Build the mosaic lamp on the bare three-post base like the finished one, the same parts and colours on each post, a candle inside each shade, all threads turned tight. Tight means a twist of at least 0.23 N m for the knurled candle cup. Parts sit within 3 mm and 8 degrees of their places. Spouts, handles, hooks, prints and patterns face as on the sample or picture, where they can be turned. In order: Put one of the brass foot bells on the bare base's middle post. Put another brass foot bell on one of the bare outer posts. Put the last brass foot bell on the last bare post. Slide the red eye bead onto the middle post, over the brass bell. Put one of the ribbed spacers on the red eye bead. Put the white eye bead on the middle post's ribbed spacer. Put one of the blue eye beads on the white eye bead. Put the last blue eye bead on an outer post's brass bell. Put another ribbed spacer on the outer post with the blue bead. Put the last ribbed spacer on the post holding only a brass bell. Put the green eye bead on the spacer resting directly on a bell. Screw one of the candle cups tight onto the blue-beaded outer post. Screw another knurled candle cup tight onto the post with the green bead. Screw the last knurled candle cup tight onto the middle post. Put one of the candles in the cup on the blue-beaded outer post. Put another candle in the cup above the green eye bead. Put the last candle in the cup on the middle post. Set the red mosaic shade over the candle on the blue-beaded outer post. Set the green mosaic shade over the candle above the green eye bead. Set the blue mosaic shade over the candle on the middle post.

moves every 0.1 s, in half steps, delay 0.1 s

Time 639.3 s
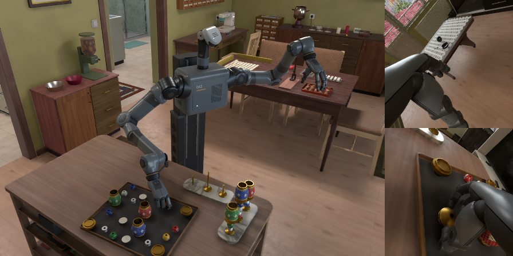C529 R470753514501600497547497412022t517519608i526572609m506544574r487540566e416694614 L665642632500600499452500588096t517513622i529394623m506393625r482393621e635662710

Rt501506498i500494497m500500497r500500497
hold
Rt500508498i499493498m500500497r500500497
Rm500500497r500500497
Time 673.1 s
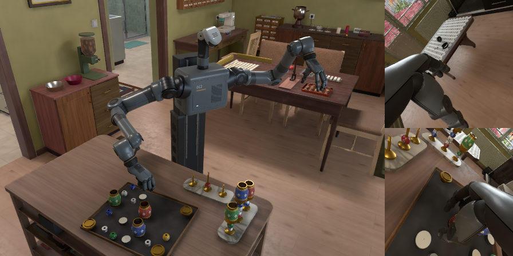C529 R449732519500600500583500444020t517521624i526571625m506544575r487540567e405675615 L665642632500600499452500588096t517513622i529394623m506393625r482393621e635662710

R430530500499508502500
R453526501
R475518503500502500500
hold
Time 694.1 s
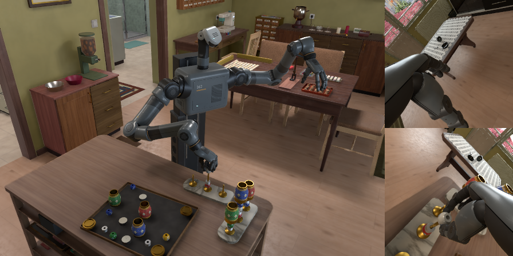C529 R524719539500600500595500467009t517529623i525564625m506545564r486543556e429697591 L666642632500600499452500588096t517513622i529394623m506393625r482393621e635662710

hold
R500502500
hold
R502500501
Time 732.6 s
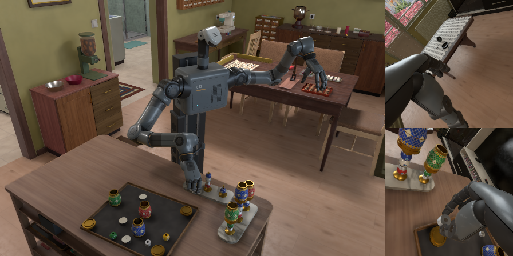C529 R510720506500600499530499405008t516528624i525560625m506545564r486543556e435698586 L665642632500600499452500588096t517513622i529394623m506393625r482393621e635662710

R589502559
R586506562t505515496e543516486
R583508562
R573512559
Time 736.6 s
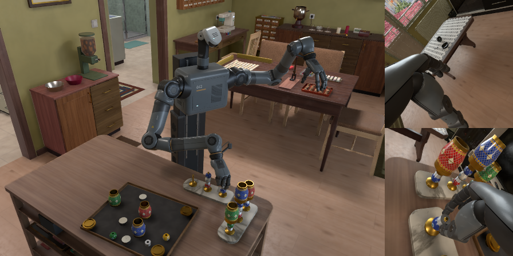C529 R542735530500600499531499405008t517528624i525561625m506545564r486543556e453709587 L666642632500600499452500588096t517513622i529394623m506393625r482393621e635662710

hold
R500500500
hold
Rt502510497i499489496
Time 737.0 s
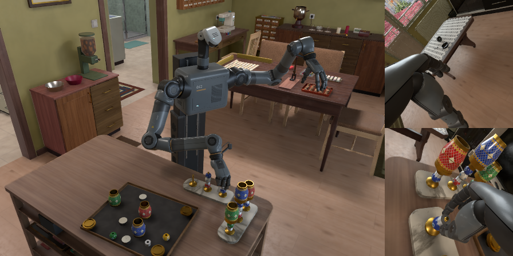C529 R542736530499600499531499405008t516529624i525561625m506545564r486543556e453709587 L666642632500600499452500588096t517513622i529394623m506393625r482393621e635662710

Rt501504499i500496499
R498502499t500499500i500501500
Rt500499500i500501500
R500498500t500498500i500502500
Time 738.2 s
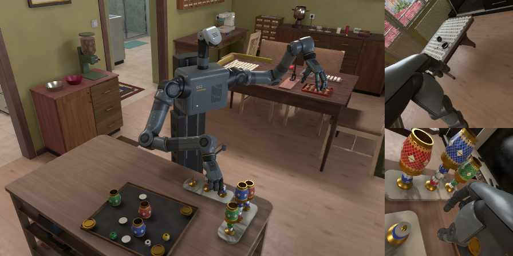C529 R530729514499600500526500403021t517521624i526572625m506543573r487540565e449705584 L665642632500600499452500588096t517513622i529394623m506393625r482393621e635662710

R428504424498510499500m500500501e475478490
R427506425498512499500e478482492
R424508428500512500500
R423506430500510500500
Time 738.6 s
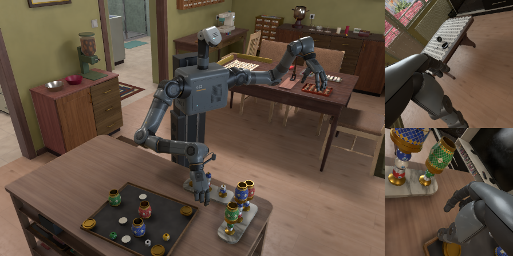C529 R512730495500600500517500401020t517521624i526571624m506543575r487540566e444700581 L665642632500600499452500588096t517513622i529394623m506393625r482393621e635662710

R423508433500510500500
R421510436500510500500
R418508436497510500500
R417508438497510500500
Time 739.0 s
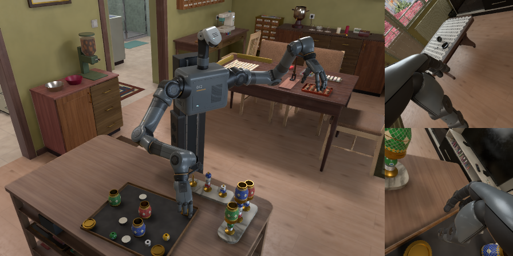C529 R494732481500600500510500400020t517521624i526571624m506543575r487540566e441697579 L666642632500600499452500588096t517513622i529394623m506393625r482393621e635662710

R414510441500510500500
R413512445500510500500
R412512447499512502500
R415512449499510502500
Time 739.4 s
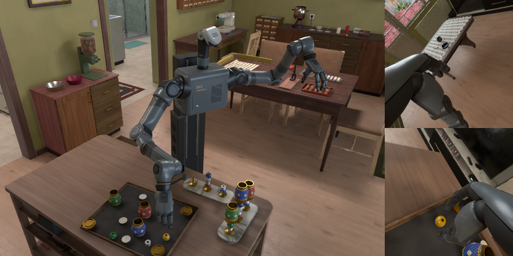C529 R475734468500600501502501400020t517521624i526571624m506543575r487540566e441693576 L665642632500600499452500588096t517513622i529394623m506393625r482393621e635662710

R420514456498510499500e498478483
R429514463498508499500
R448514476499504502500
R469512485
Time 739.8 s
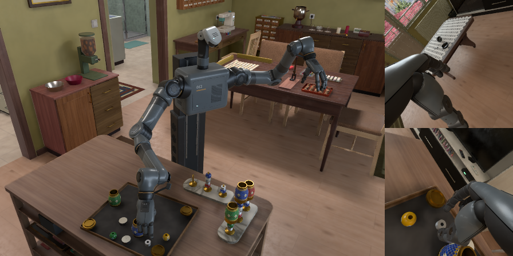C529 R461737460501600500496500400020t517521624i526571624m506543575r487540566e441689573 L665642632500600499452500588096t517513622i529394623m506393625r482393621e635662710

R487508494
R498502499
hold
hold
R501508498
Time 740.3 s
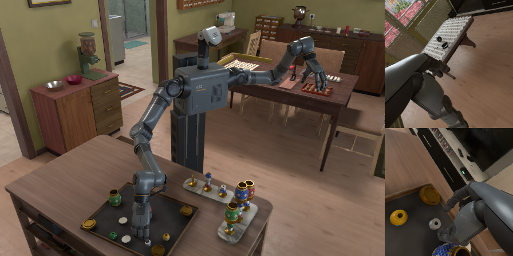C529 R458738459500600500496500400020t517521624i526571624m506543575r487540566e442689572 L666642632500600499452500588096t517513622i529394623m506393625r482393621e635662710

R503518497
R504532498
R500540500
R500534500
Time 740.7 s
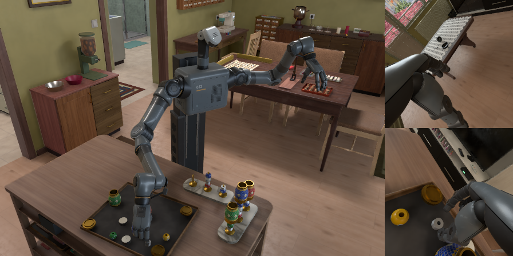C529 R459742459500600500496500400020t517521624i526571624m506543575r487540566e443690571 L665642632500600499452500588096t517513622i529394623m506393625r482393621e635662710

R500522500
R499512502
hold
hold
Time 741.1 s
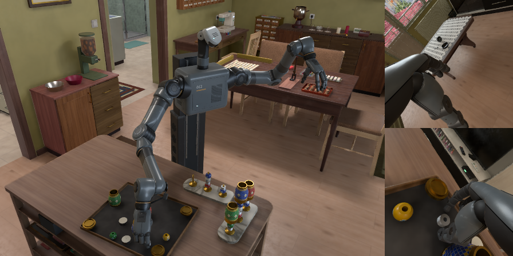C529 R458748459500600500496500400020t517521624i526571624m506543575r487540566e445691571 L665642632500600499452500588096t517513622i529394623m506393625r482393621e635662710

hold
Rt500505500i500497500
R502502501
Rt500505500i500497500
Rt500504500i500497500
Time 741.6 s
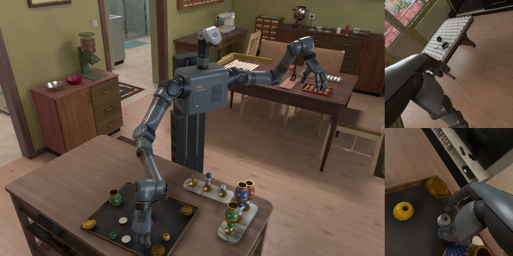C529 R459748459500600500496500400015t517525624i526569624m506543575r487540566e445691572 L665642632500600499452500588096t517513622i529394623m506393625r482393621e635662710

Rt500504500i500497500
Rt500504500i500497500
Rt500504500i500497500
Rt500501500i500497500
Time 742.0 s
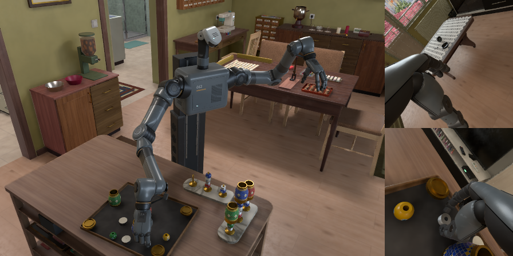C529 R459748459500600500496500400009t517529624i525566625m506543575r487540566e445691572 L665642632500600499452500588096t517513622i529394623m506393625r482393621e635662710

Rt500502499
Rt501507498i500494498m500500498r500500498
Rt501513496i499490496m500500497r500500497
R500496500i499490497m500500497
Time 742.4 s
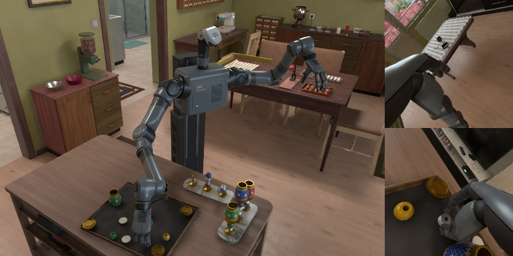C529 R459748459500600500496500400007t516530623i525564624m506543574r487541566e445691572 L665642632500600499452500588096t517513622i529394623m506393625r482393621e635662710

R503484503t502512497i499489497m500500497r500500497
R510470510498498499500m500500497r500500497
R523468529498490499500m500500497
R537470546500478500500t504511497m500500497r500500497
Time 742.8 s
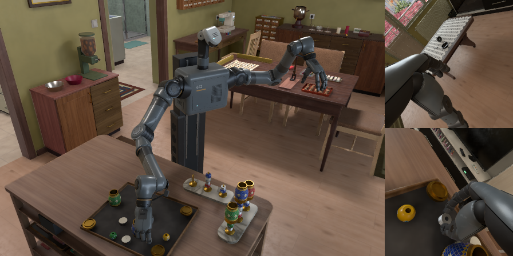C529 R460744460500600499498499400006t515531623i525564624m506544570r487541562e443691573 L666642632500600499452500588096t517513622i529394623m506393625r482393621e635662710

R544476557502470501500
R547478559500466500500m500500497r500501497
R547480559500462500500
R546480561501462498500
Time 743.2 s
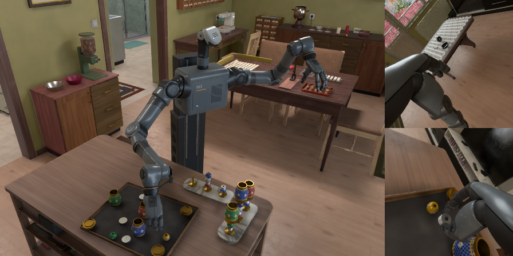C529 R471738474499600499524499403006t516531623i525564624m506544566r487541558e432692582 L665642632500600499452500588096t517513622i529394623m506393625r482393621e635662710

R543482561501462498500m500501498r500501498
R542484562501462498500
R542482562500462500500
R542482565502462501500
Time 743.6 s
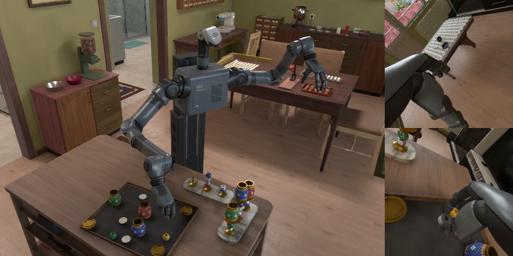C529 R481735488500600498551499414007t516531623i525564624m506545564r486542556e425690588 L665642632500600499452500588096t517513622i529394623m506393625r482393621e635662710

R539484566503462500500
R537484566501462498500
R537484566501462498500
R535484567501462498500
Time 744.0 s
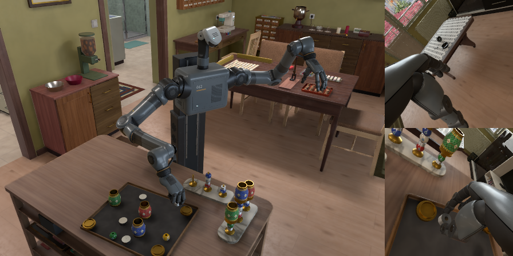C529 R488731501499600499570499429007t516531623i525564624m506545564r486542556e421687591 L666642632500600499452500588096t517513622i529394623m506393625r482393621e635662710

R533484568500462500500
R533486568500462500500
R531486569503462500500
R530486571503462500500
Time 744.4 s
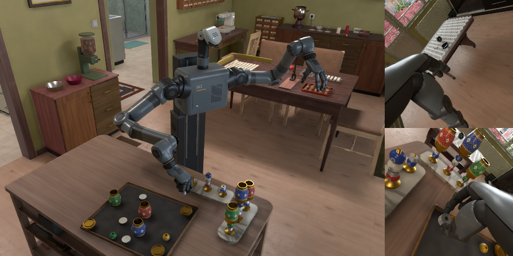C529 R496728516500600498588500452007t516531623i525564624m506545564r486542556e417684594 L665642632500600499452500588096t517513622i529394623m506393625r482393621e635662710

R527486571500462500500
R526486570500462500500
R524488571503462500500
R523490573503464500500
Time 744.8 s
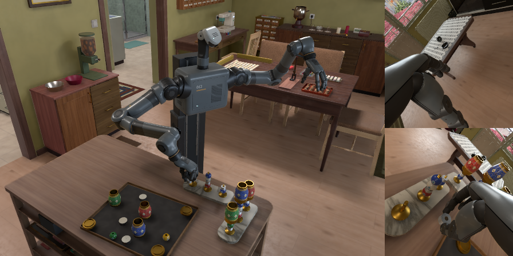C529 R502725532499600499598500479007t516531623i525564624m506545564r486542556e414681596 L665642632500600499452500588096t517513622i529394623m506393625r482393621e635662710

R520490568501466498500
R518494561500470500500
R512500549500480500500
R508504535
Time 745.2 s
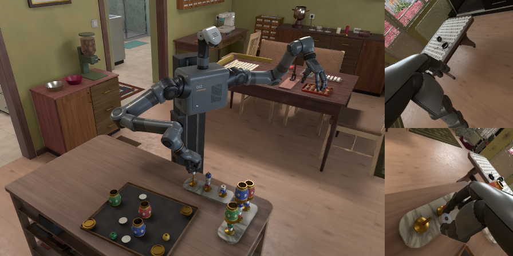C529 R506724547500600498600500504007t516531623i525564624m506545564r486542556e412680598 L666642632500600499452500588096t517513622i529394623m506393625r482393621e635662710

R506504518503498500500
hold
Rt504511497i499488496r500501500
hold
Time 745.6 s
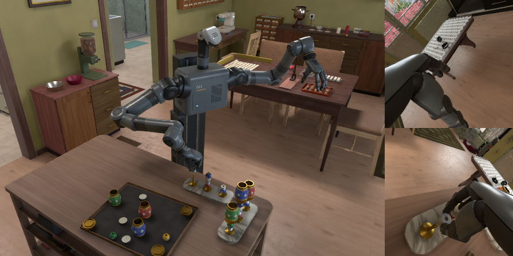C529 R507725549500600500600500505007t516531623i525564624m506545564r486542556e412680599 L665642632500600499452500588096t517513622i529394623m506393625r482393621e635662710

hold
R497504500
R496508502
R496510502
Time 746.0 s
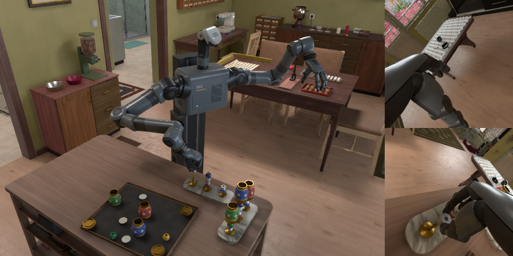C529 R507725549500600500600500505007t517531623i525564624m506545564r486543556e412680599 L665642632500600499452500588096t517513622i529394623m506393625r482393621e635662710

R496510499
R496510499
R499510502
R500510500
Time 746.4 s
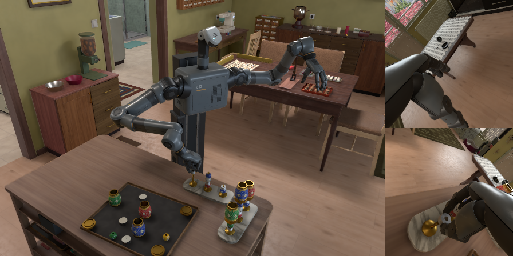C529 R506728549500600500600500505007t517531623i525564624m506545564r486543556e412680600 L665642632500600499452500588096t517513622i529394623m506393625r482393621e635662710

R500510500
R500512500
R500512500
R500510500
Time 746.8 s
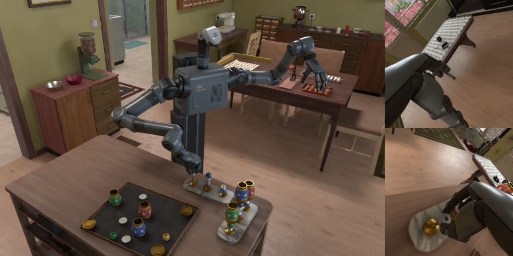C529 R506730549500600500600500505007t517531623i525564624m506545564r486543556e412681600 L665642632500600499452500588096t517513622i529394623m506393625r482393621e635662710

R500500500
hold
hold
hold
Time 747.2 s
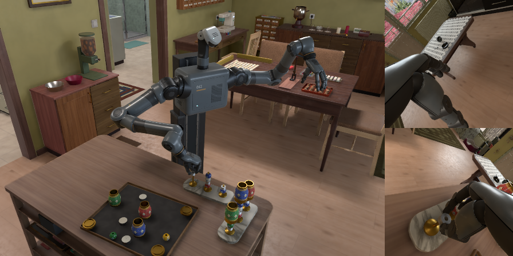C529 R506730549500600500600500505007t517531623i525563624m506545564r486543556e412681600 L665642632500600499452500588096t517513622i529394623m506393625r482393621e635662710

hold
hold
hold
R501500498
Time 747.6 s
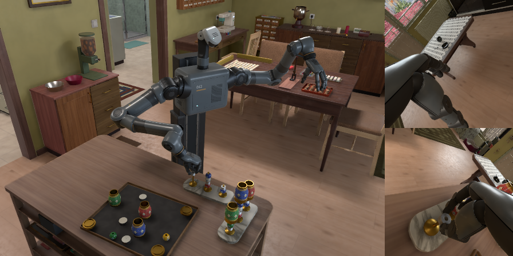C529 R506730549500600500600500505007t517531623i525563624m506545564r486543556e412681600 L665642632500600499452500588096t517513622i529394623m506393625r482393621e635662710

hold
hold
R502500501
hold
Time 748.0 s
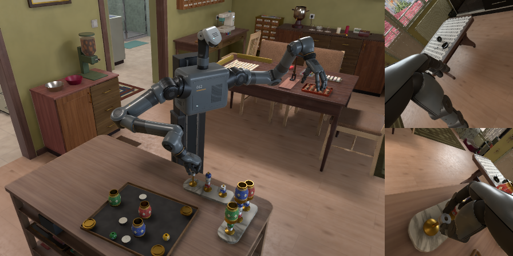C529 R506731549500600500600500505007t517531623i525563624m506545564r486543556e412681600 L665642632500600499452500588096t517513622i529394623m506393625r482393621e635662710

R499500502
hold
R497502500
hold
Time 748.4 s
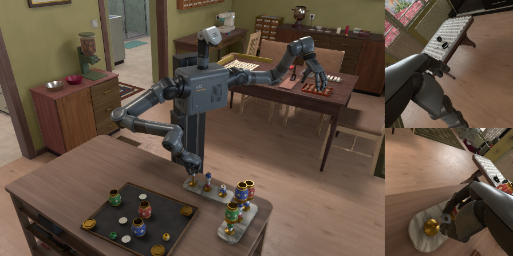C529 R506731549500600500600500505007t517531623i525564624m506545564r486543556e412681600 L666642632500600499452500588096t517513622i529394623m506393625r482393621e635662710

R497502497
R498502496
hold
R501500498
